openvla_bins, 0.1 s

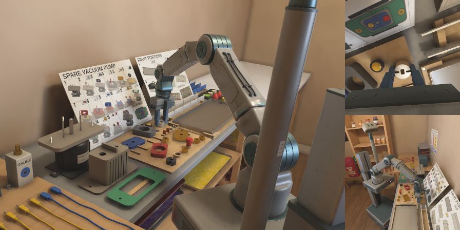R -53 31 1413, -9 93 36, 71 -19 67, 36. Base. Camera 563, 9 -93 -35

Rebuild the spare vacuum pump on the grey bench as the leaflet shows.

127 123 125 128 130 129 60 128 128 128
